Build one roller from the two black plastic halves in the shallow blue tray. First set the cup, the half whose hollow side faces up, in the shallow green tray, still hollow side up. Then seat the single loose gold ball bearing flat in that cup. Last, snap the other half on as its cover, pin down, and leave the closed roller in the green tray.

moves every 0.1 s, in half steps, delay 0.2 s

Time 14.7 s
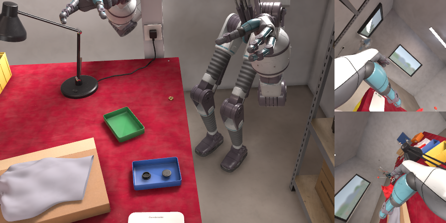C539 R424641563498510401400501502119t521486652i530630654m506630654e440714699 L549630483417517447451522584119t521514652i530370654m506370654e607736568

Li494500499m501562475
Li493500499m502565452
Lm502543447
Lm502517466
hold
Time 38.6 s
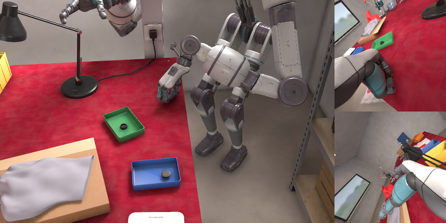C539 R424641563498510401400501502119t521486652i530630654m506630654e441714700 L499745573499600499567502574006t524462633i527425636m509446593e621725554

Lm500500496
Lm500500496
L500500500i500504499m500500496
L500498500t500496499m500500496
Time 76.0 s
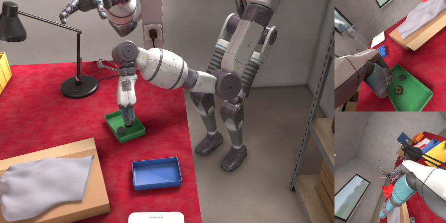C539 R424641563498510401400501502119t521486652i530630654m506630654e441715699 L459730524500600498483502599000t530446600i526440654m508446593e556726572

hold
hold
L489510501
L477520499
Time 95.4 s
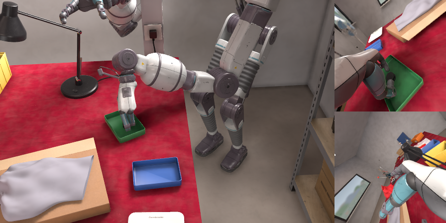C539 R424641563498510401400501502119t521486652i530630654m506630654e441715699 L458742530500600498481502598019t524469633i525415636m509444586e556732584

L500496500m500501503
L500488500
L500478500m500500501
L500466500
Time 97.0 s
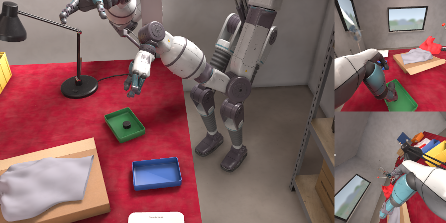C539 R424641563498510401400501502119t521486652i530630654m506630654e441715699 L461704532451580466474524594031t524478635i524406636m509446593e570738584

Le523500485
hold
hold
hold
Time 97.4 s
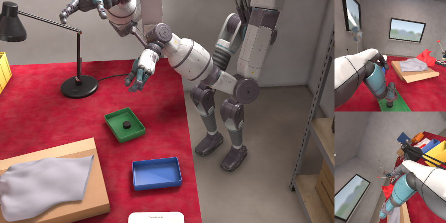C539 R425641563498510401400501502119t521486652i530630654m506630654e441715699 L462700533441570460471528592031t524478635i524406636m509446593e579740583

hold
hold
hold
hold
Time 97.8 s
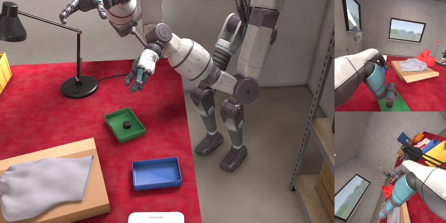C539 R425641563498510401400501502119t521486652i530630654m506630654e441715699 L462701533441570460471528592031t524478635i524406636m509446593e579740583

hold
hold
hold
hold
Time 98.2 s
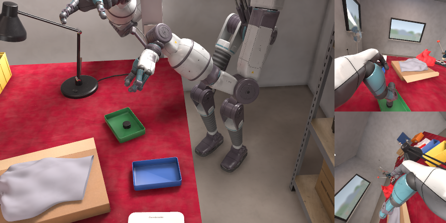C539 R424641563498510401400501502119t521486652i530630654m506630654e441715699 L462701533441570460471528592031t524478635i524406636m509446593e579740583

done
